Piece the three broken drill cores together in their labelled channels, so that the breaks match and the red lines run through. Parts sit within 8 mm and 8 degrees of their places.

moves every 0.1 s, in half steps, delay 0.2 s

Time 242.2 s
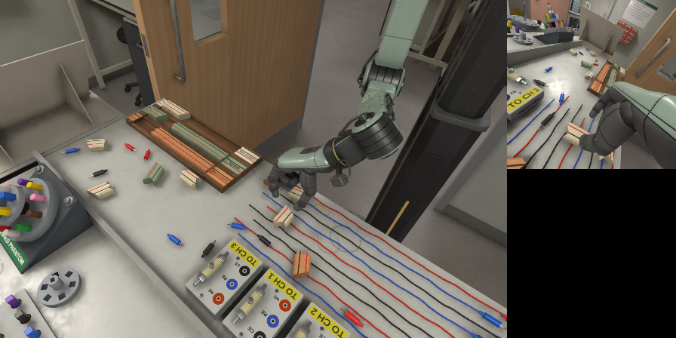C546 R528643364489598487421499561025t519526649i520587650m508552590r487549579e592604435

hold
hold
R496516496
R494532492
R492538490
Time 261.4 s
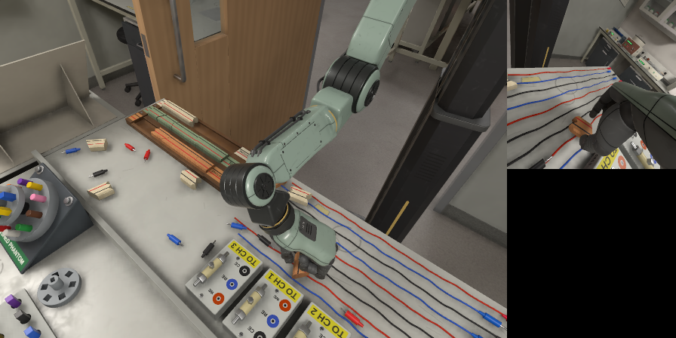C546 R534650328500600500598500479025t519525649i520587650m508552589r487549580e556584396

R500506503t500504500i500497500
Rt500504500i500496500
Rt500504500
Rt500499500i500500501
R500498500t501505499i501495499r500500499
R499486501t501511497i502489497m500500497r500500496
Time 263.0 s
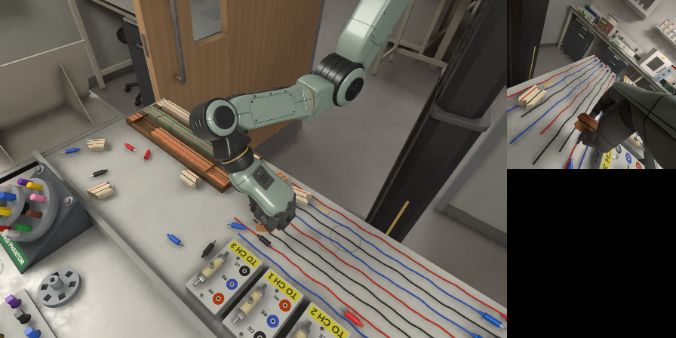C546 R513641351500600500582500443015t519534648i520582650m508552579r487550571e555591414

R433492571501536501500m500502499r500501498
R432492568501538501500
R432494568501538501500
R433494571501536501500
R433496571501536501500
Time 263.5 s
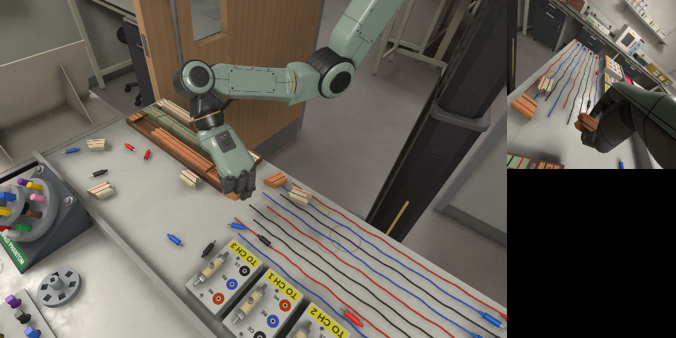C546 R495638370500600499557499418015t519534648i520582650m508554576r487551567e552593425

R433496571500536500500
R431496570500536500500
R432498568501538501500
R434500570501538501500
R434500570501536501500
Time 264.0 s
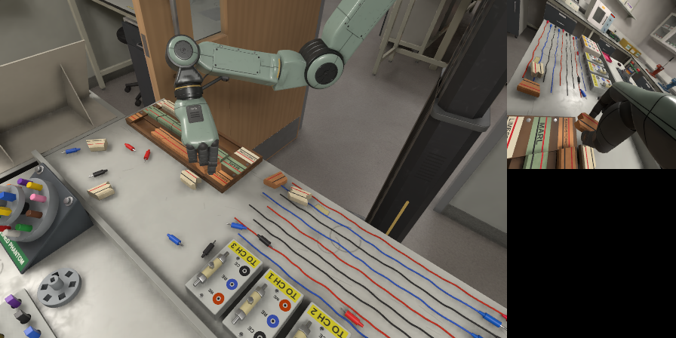C546 R476637390501600499525499403016t519534648i520582650m508554576r487551567e547591434

R431500570501536501500
R431502570501538501500
R434502570501538501500
R434502570501536501500
R432504568501536501500
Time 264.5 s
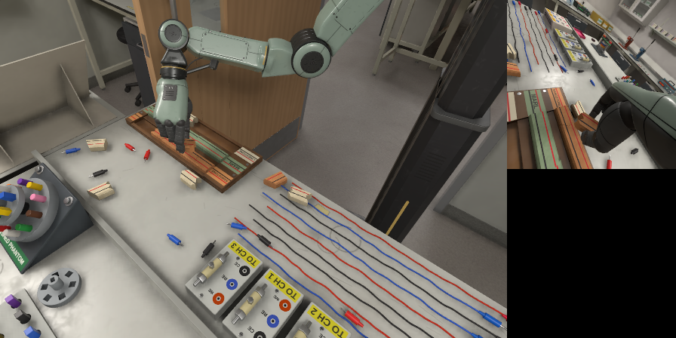C546 R457637410501600499489500401016t519534648i520582650m508554576r487551567e540588442

R431506570500536503500
R431508570500536503500
R434512567501536501500
R436514564501536501500
R447516555503530503500
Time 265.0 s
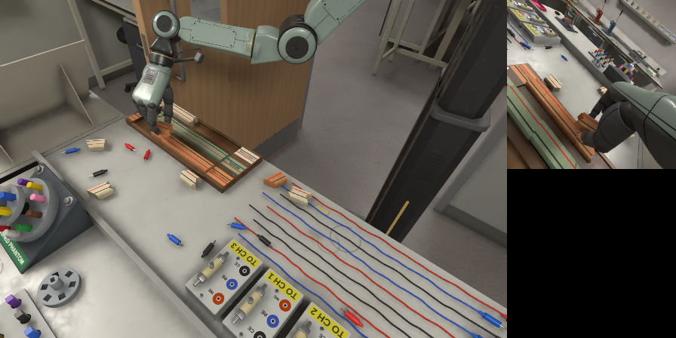C546 R438639430501600499455499411016t519534648i520582650m508554576r487551567e532582450

R461518540503522503500
R478516521501512501500
R490510508500504503500
R497506500
hold
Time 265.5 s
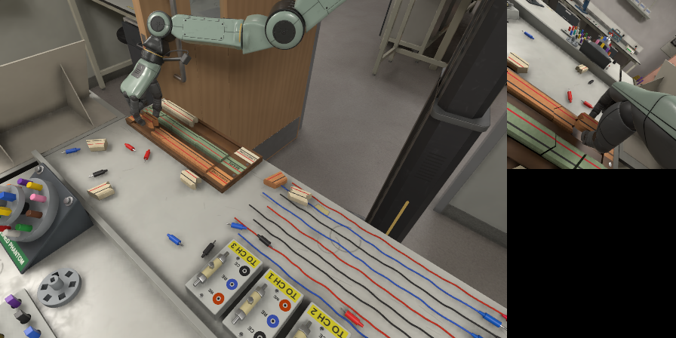C546 R426644443501600500435500424016t519534648i520582650m508554576r487551567e525576455

hold
hold
R501508501500502500500
R504518504
R503524503
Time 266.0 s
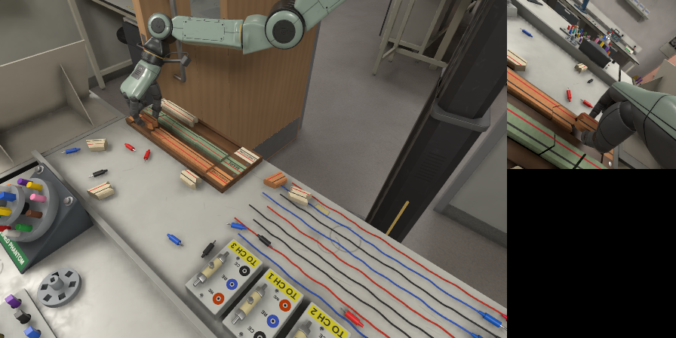C546 R425645443500600500435500424016t519534648i520582650m508554576r487551567e526576455

R501524501
R500518500
R501510499
R504504496
R507504495t501511497i502489497
